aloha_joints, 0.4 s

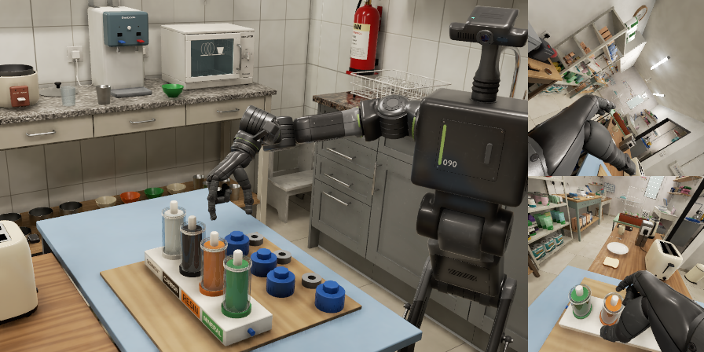R joints 59 63 -40 95 58 -71 63, 570 -391 1063, 23 35 -91, 85 -52 2, 48, tips 15 4 124, 15 90 126, 6 44 75, -10 40 66, -21 39 59. L joints 28 31 7 116 71 -47 74, 518 219 1236, 31 -94 16, -94 -32 -5, 96, tips 15 12 123, 21 -106 124, 4 -106 125, -13 -107 122, -28 -104 102. Torso joints 318. Base. Camera 1593 293 1610, -81 -48 -35, -52 85 4
[0.493, 0.533, 0.129, 2.019, 1.242, -0.815, 1.295, 1.00, 0.015, 0.012, 0.123, 0.021, -0.106, 0.124, 0.004, -0.106, 0.125, -0.013, -0.107, 0.122, -0.028, -0.104, 0.102, 1.037, 1.106, -0.699, 1.664, 1.013, -1.243, 1.092, 0.50, 0.015, 0.004, 0.124, 0.015, 0.090, 0.126, 0.006, 0.044, 0.075, -0.010, 0.040, 0.066, -0.021, 0.039, 0.059, 0.318, 0.000, 0.000, 0.000]

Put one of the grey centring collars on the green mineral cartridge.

[0.494, 0.532, 0.129, 2.019, 1.241, -0.815, 1.295, 1.00, 0.015, 0.012, 0.123, 0.021, -0.106, 0.124, 0.004, -0.106, 0.125, -0.013, -0.107, 0.122, -0.028, -0.104, 0.102, 0.814, 1.276, -0.707, 1.962, 1.077, -1.082, 1.049, 0.46, 0.015, 0.005, 0.124, 0.015, 0.088, 0.126, 0.006, 0.044, 0.074, -0.010, 0.040, 0.067, -0.021, 0.039, 0.060, 0.318, 0.000, 0.000, 0.000]
